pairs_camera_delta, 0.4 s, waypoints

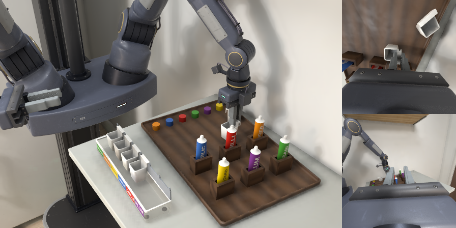R -263 -38 907, 97 -22 3, 15 54 -83, 26. L 198 19 1237, 2 83 55, 82 -33 47, 9. Base. Camera 782, -2 -83 -55

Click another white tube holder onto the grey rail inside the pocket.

R: position x=+0 y=+0 z=+0 | L: position x=-24 y=-55 z=-63 rotation rx=-0.1 ry=+0.4 rz=+0.3 grip=-9 | base forward=+0 left=+0 turn_left=+0.0
